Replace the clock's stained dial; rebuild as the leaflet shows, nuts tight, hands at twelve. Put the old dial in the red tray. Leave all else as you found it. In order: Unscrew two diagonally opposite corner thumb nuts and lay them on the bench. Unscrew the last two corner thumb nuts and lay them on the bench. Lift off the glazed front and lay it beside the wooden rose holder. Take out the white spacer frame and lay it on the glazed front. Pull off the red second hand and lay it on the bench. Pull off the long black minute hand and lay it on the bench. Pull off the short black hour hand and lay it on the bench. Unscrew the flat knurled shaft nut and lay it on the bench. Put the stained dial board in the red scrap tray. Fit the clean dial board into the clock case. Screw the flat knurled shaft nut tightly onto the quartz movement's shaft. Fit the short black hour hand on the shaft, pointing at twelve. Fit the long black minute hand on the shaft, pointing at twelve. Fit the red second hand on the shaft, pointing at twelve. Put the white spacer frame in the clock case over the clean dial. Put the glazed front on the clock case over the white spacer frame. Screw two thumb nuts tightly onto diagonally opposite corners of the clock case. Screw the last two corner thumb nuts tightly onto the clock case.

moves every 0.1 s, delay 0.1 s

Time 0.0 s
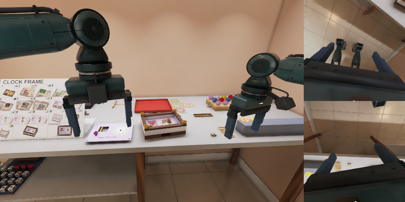C523 R573568338500600499406499466110e619522279 L471549317499600500594501534110e415507269 E480522

hold
R500498500 L500497500
R500491500e500491500 L500491500e500491500
R500483500e500482500 L500483500e500482500
R500476500e500477500 L500477500e500477500
R500473500e499476500 L500473500e501477500
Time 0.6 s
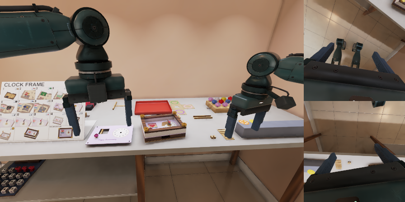C523 R573568338500600499406499466110e619523279 L471549317499600500594501534110e415508269 E480522

R500475500e499477500 L500475500e501478500
R500478500e500478500 L500478500e500479500
R500480500e500479500 L500480500e500479500
R500482500e500480500 L500481500e499479500
R500487500e501484500 L500487500e498482500
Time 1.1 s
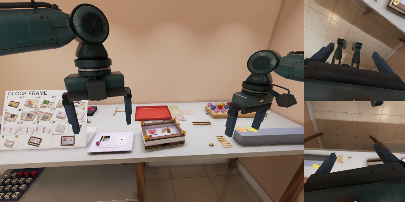C523 R573566338500600499406499466110e619522279 L471548317499600500594501534110e415508269 E480522

hold
R500500500
hold
hold
hold
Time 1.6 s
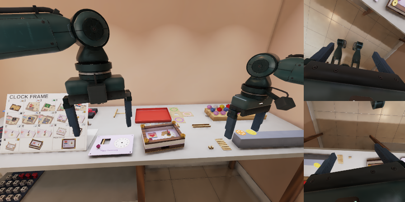C523 R573568338500600499406499466110e619522279 L471549317499600500594501534110e415507269 E480522

B501499499
B505496497
B513491493
B522484487
B530478482
B536473479
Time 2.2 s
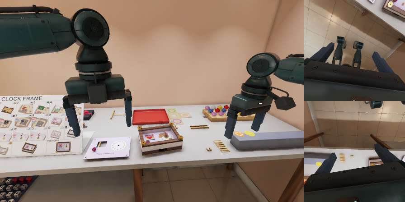C523 R573568338500600500406500466110e620522281 L471549317499600500594501534110e416507272 E480522

B541469476
B545466473
B548464471
B549463471
B549463471
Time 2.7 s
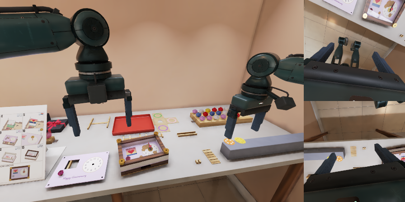C523 R573568338500600499406499466110e621522281 L471549317499600500594501534110e416507273 E480522

B547464472
B544467474
B539470476
B534475480
B527480484
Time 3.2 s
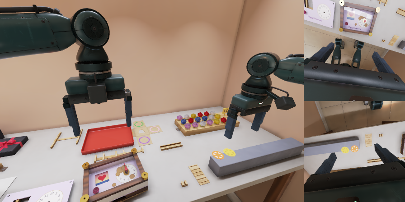C523 R573568338500600499406499466110e620522280 L471549317499600500594501534110e416507271 E480522

B519486489
B511492493
hold
hold
hold
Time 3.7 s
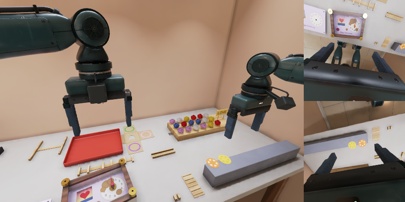C523 R573568338500600499406499466110e619522279 L471549317499600500594501534110e415507269 E480522

hold
hold
E505506
E524526
E549555
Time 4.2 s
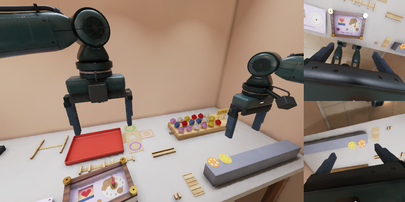C523 R575568338500600499406499467110e620522278 L472549317499600500594501533110e415507270 E481523

E569577
E571579
E552558
hold
hold
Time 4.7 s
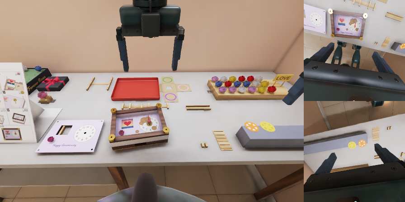C544 R606559311499600499400499498110e630513240 L502540324499600500600501502110e433498296 E499543

hold
hold
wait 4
R501501499500501501500
R501502498500503501500
R502503498500505502500
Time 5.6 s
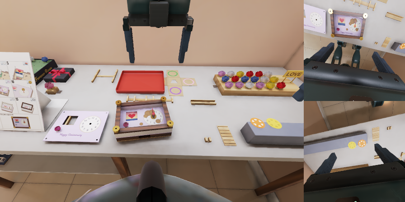C545 R607559310499600499400499500110e630513239 L503540324499600500600501501110e434498297 E500544

R502504497501506503500e502506495
R502506497501507504500e503508493
R501508496500508504500e504512494
R501509496500509505500e505516494
R499510497500510506500e505517494
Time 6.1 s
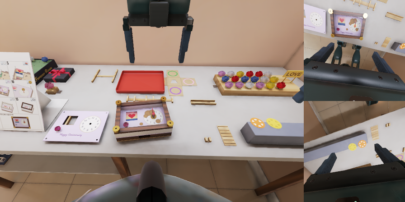C545 R608562308492600501401492513110e633520236 L503540324499600500600501501110e434498297 E500544

R497512498500510507500
R494513499499510507500
R490514500499510508500e504522499
R487514502499510508500e504526502
R484513504498509508500e503525507
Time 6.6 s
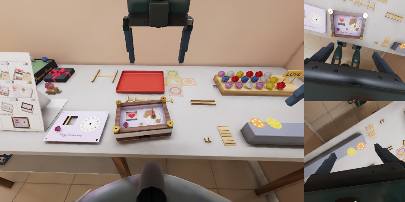C545 R604569307479598502407479531110e635531235 L503540324499600500600501501110e434498297 E500544

R480513506497509508500e503523511
R475512507497508508500
R472510509497506507500e499521517 Le500500500
R469508510497505506500e498520521
R465505511496504505500e498516525
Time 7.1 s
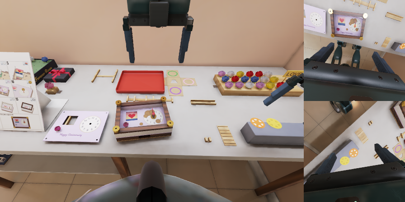C545 R594575310467595501416470545110e635541240 L503540324499600500600501501110e434498297 E500544

R465503510496503504500e495511528
R466500510496503502500e495505527
R465499508496502500500e493503529
R466497507497501499500e492498529
R467496506497501497500e491493529
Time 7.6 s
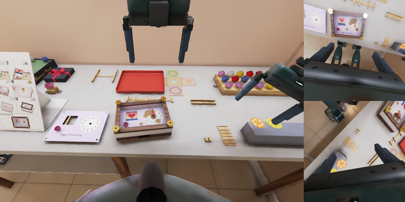C545 R575576315463593496420470552110e632546255 L503540324499600500600501501110e434498297 E500544

R470494505498502496500e489490529
R473494504499502494500e490487526
R476494503499502493500e489484524 Le500501501
R479494502499502492500e488481522
R483494501500502492500e489480518
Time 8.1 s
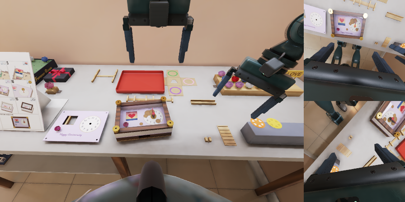C545 R558573318473596493419481556110e625538272 L503540324499600500600501501110e434498297 E500544

R487494501501503491500e490480515
R490494501501504491500e490480513
R492495501501504492500e490478510
R494495501502503492500e492480507
R496495500502503493500e492483506
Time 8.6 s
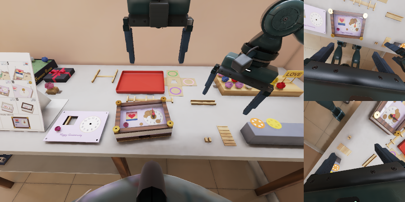C545 R552570318489599496421493560110e619527279 L503540324499600500600501501110e434498297 E500544

R498496500502503494500e493485504
R499497500501503495500e494487503
R500498501501502496500
R500498501501501497500
R500499500501501498500e498494500
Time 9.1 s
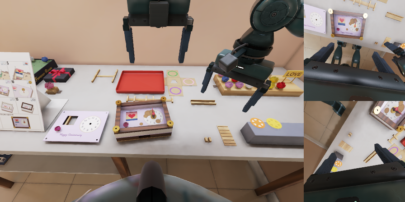C545 R551568318498600499423499564110e617522280 L503540324499600500600501501110e434498297 E500544

hold
hold
hold
R490505501500504500500 L493508504500517500500
R478510502500509500487 L486516508500533500500
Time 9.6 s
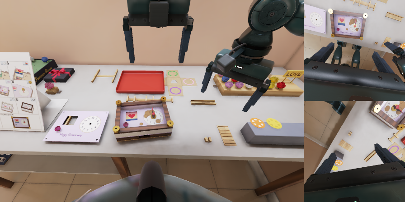C545 R551568318500600500424500565110e616520280 L503540324499600500600501501110e434498297 E500544

R467516504500513500500 L482521511500541500500e483518507
R462519504500516500463 L482521511500542500500e483517506
R459521504500517500500 L483520510501543500500e483519506
R457521504500517501460 L483520510501543500492e484519505
R457521504500517501464 L482520510500542500500e484519504
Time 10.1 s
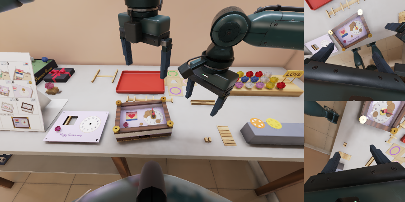C545 R532578320501600500444501583076e601519295 L494551329500600501571501429110e424510301 E500544

R460520503500517501500 L482520510500542500484e485519503
R469520502500513500500 L483520510500543500500e485519502
R479518502501509500500 L483520510500543500485e486517501
R489510502501505501500 L483520510501543500500
L483521510501543500485
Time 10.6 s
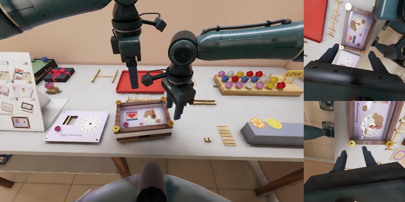C545 R516587321501600500464500593045e588521302 L485561334500600500507500400081e418518302 E500544

L483520510500543500500
L482520510500543501485
R500500500 L482520510501543501500e489513498
L482520510501543500488e489510497
L483520510500543500500
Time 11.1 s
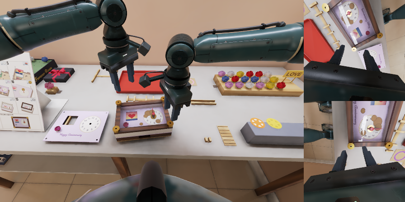C545 R515588321500600500466500594045e588521302 L476572340500600500434500425055e411527302 E500544

L483520510500543500500
L482520510500543500500
L482520510500542500500
L484522509501538500500
L487522507501531501500e495508498
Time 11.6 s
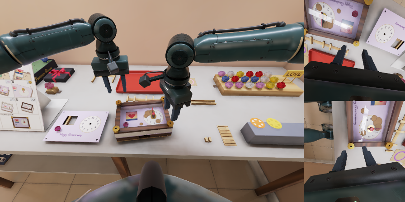C545 R515588321500600500466500594045e588521302 L466583346501600499400501502045e405536300 E500544

L493514503500518501500
L498504501500507500500
hold
L500499500
hold
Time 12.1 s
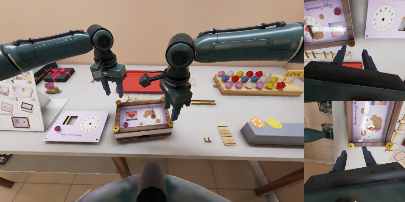C545 R515588321500600500466500594045e588521302 L463588347500600500403500524045e404537300 E500544

hold
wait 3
R501511496500504500495 L503509497500515500495
R502523492500508499490 L507518495500528500490
R502529492500507499500 L507525495500526500500
R501527495500505500500 L504524496500517500500
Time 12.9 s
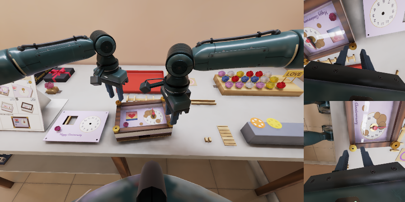C545 R516594319501600500473500596035e588523303 L465593346500600500412500548035e404539300 E500544

R500517498 L501516498
R500505500500501500465 L500505499500502500465
R500500500 L500500500
hold
hold
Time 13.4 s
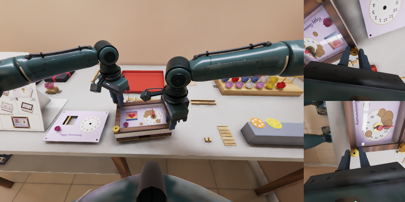C545 R516600318500600500476500597024e588527304 L466598345500600500418500557024e405542300 E500544

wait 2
R500500500500484500500e499498500 L500500500500484500500
R500500500500470500500 L500500500500470500500
R500500500500472500500 L500500500500472500500e501497501
R500500500500482500500 L500500501500482500500
R500500500500491500500 L500500501500491500500
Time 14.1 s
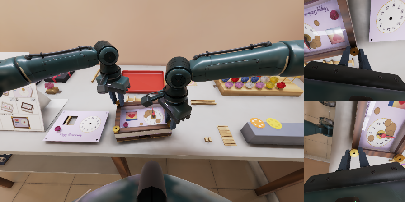C545 R516600318500600500445500584022e588527304 L466598345500600500404500526024e405541300 E500544

hold
hold
R500500500500484500500
R500500500500470500500
R500500500500473500500e500499500
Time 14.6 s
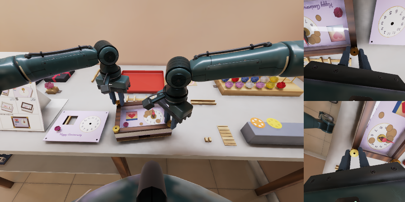C545 R516600318500600500434500575022e588527304 L466598345500600500402500521024e405541300 E500544

R500500500500482500500
R500500500500491500500 L500500500
hold
hold
R500500500500478499500 L500500500500478500500
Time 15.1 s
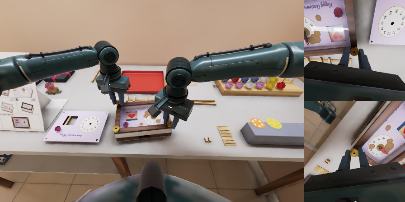C545 R516600318500600500415500553022e588528304 L466599345500600500402500521024e405541300 E500544

R500500500500455499500 L500500500500456500500
R500500500499446499500e501501500 L500500500500447500500
R500500500499446499500 L500500500500446500500e501498501
R500500500500446499500 L500500500500446500500
R500500500500446499500 L500500500500446500500
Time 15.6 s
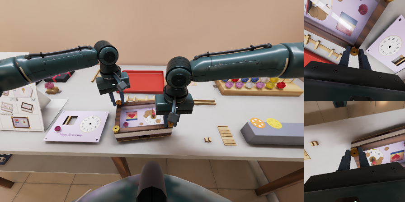C545 R516600318500600500401500484022e588528304 L466598345500600500412500453024e405541300 E500544

R500500500500445499500 L500500500500446500500
R500500500500445499500e498501501 L500500500500446500500e499498501
R500500500500446499500 L500500500500446500500
R500500500500446499500 L500500500500446500500
R500500500500445499500 L500500500500446500500
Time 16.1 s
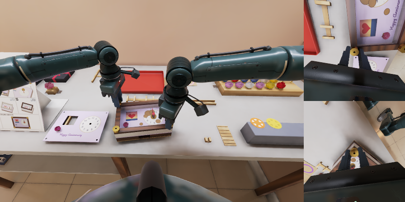C545 R516600318500600500470500405022e589531304 L466599345500600500502500400024e405542300 E500544

R500500500500446499500e500499500 L500500500500446500500e500498500
R500500500500446499500 L500500500500446500500
R500500500500446499500 L500500500500446500500
R500500500500445499500e501500500 L500500499500446500500e500499500
R500500500500445500500 L500500499500446500500
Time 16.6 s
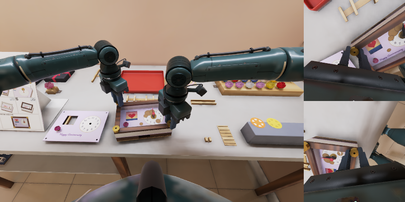C545 R516600318500600500564500423022e589532304 L466598345500600500585500447024e405541300 E500544

R500500500500446500500 L500500499500446500500
R500500500500446499500 L500500500500446500500e500500500
R500500500500445499500 L500500500500446500500
R500500500500445499500e501500500 L500500500500446500500
R500500500500446499500 L500500500500447500500e500499500
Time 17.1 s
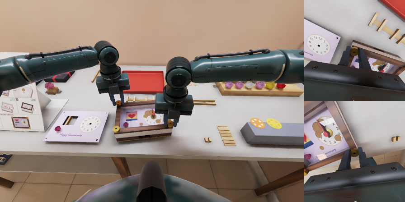C545 R516600318500600500599500513022e589533304 L466599345500600500590500543024e405542300 E500544

R500500500500446499500 L500500500500446499500
R501500500500446499500 L500500500500446499500
R501500500500448499500 L500500500500446500500e499498500
R501500500500460499500e499499500 L501500500500446500500
R501500500500474499500 L500500500500449500500
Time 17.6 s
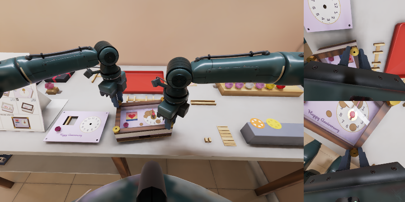C545 R516599318499600500546500589022e590534304 L466598345500600500514500599024e405541300 E500544

R500500500500487499500 L500500500500460500500
R500500500500496499510 L500500500500474500510
R500500500500500499508 L500500500500488500506
L500500500500496500500
hold
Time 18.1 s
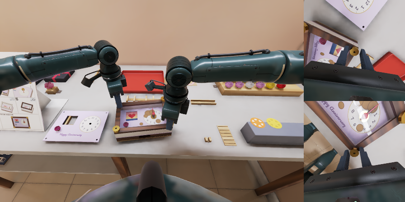C545 R516600318500600500530500595030e589533304 L466598345500600500463500593030e405541300 E500544

hold
hold
R500500500500523500500 L500500500500523500500
R500500500500546501500 L500500500500546500500
R500500500501555501500e500498500 L500500500500555500500e499498501
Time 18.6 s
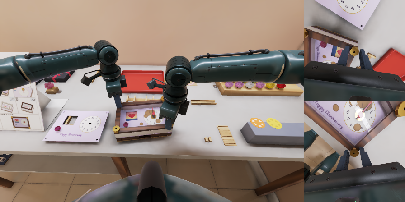C545 R516600318500600500560500580030e589534304 L466598345500600500494500600030e405542300 E500544

R500500500501555500500 L500500500500556500500
R500500500500556500500e499496500 L500499500500556500500
R500500500500556501500 L500500500500556500500
R500500500500556501500 L500500500500556500500e500499500
R500500500500556500500 L500500500500556500500
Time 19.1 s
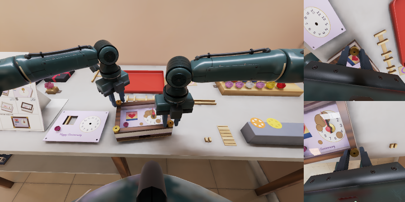C545 R516600318500600500600500491030e589532304 L466598345500600500583500556030e405542300 E500544

R500500500500556500500e500498500 L500500500500556500500
R500500500500555500500 L500500500500556500500
R500500500500555500500e499496500 L500500500500555500500e500498500
R500500500500556500500 L500500500500555500500
R500500500500556500500 L500500501500556500500
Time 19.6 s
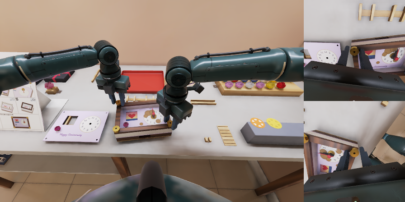C545 R516600318500600500553500415030e589532304 L466598345500600500595500468030e405541300 E500544

R500500500500556501500e499498500 L500500500500556500500
R500500500501556501500 L500500500500556500500
R500500499501556500500 L500500500500556500500
R500500500500556500500e499496500 L500500500500556500500e499498501
R500500500500556501500 L500500500500556500500
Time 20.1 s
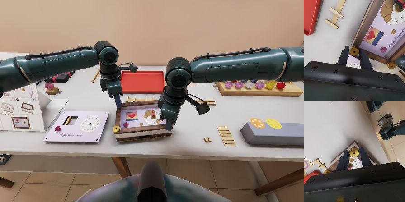C545 R516600318500600500445500417030e588530304 L466599345500600500511500401030e405542300 E500544

R500500500500556501500 L500500500500556500500
R500500500500555500500e499497500 L500500500500555500500
R500500500500555500500 L500500500501555500500
R500500500500556500500 L500500500501556500500e501498501
R500500500500556501500e501495499 L500500500500556500500
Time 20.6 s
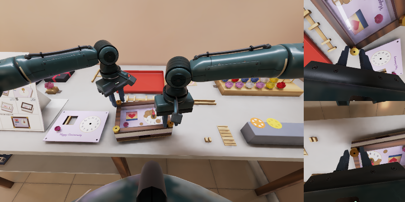C545 R516600318501600500400501504030e588529304 L466598345500600500421500439030e405541300 E500544

R500500500501556501500 L500500500500556500500
R500500500500556500500 L500500500500556500500
R500500500500553500500 L500500500500553500500
R500500500500540501500e498497500 L500500500500541500500
R500500500500526501500 L500500500500526500500
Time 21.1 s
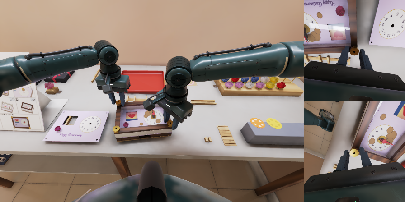C545 R516600318500600500440500580030e588528304 L466598345500600500403500523030e405542300 E500544

R500500500500513500500 L500500500500512500500
R500500500
hold
R500500500500499500470 L500500500500500500470
R500500500
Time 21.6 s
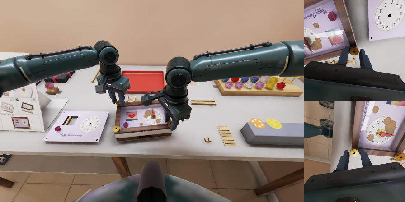C545 R516600318500600500454500589026e588527304 L466598345500600500408500539026e405542300 E500544

R500500500500500500500
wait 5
L500501500
hold
hold
R500500500500477500500 L499501500500477500500e499497500
R500500500500454500500e500502500 L499501500500454500500
R500500500500445500500 L499501500500445500500
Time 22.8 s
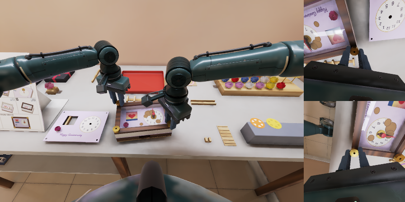C545 R516600318500600500444500583022e588527304 L466598345500600500404500528024e405541300 E500544

R500500500500445499500 L500501500500444500500
R500500500500445499500e501501500 L500501500500444500500
R500500500500444499500 L500501500500444500500
R500500500500444499500 L500501500500444500500e500500500
R500500500500444499500 L500501500500444500500
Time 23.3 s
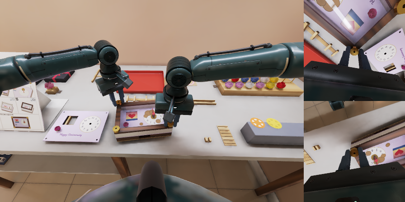C545 R516600318500600500400500495022e588529304 L466598345500600500427500432024e405542300 E500544

R500500500500444499500 L500501500500444500500
R500500500500444499500 L500501500500444500500e500500500
R500500500500444499500 L500501500500445500500
R500500500500445499500 L500501500500445500500e499498500
R500500500500445499500e499499500 L500501500500444500500
